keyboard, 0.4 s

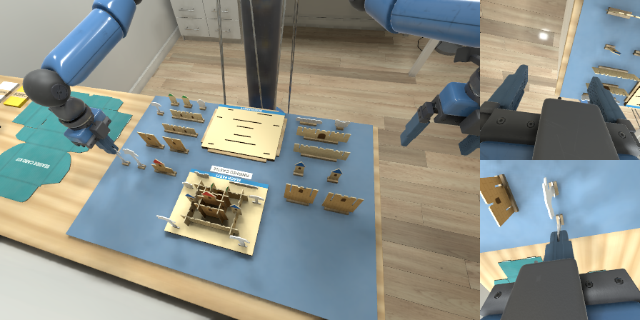R -428 500 370, 0 100 0, -27 0 -96, 2. L 353 391 261, 0 100 0, -96 0 27, 94. Base. Camera 1421, -8 85 52, 100 9 0

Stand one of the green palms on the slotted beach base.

R> d5 r36 w1 x2 L> a12 f10 w13 e11 x40
